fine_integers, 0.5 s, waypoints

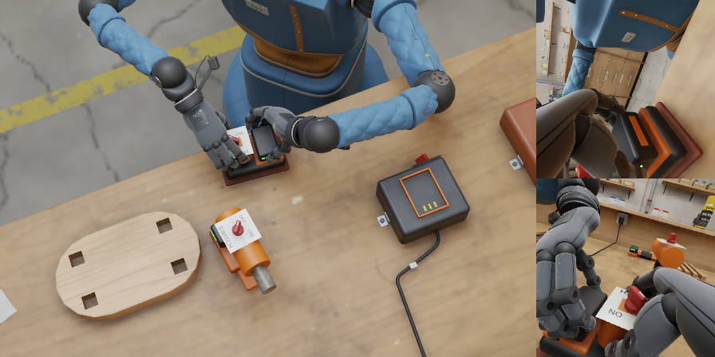R 626 101 80, -9 47 -88, 75 61 25, 56, tips 17 10 124, 27 84 125, 6 82 125, -16 80 121. L 588 156 79, 36 -42 -83, 77 64 1, 69, tips 17 -8 124, 28 -93 125, 6 -93 124, -16 -88 121. Camera 1310 563 1733, -35 -20 -91, -40 92 -5
62628,10064,8011,-11236,-25606,-5897,5572,1721,1041,12361,2691,8364,12463,560,8162,12463,-1558,8028,12083,58811,15604,7889,10962,23477,-3226,6882,1700,-811,12369,2782,-9343,12539,560,-9345,12448,-1630,-8829,12101

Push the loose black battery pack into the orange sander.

62607,10084,7843,-11222,-25641,-5903,4100,1997,4934,11418,2491,6167,12168,560,6987,12250,-1556,7523,12016,58810,15611,6089,11077,23519,-3251,5486,1899,-4594,11642,2677,-7396,12639,560,-7849,12342,-1654,-8894,12103
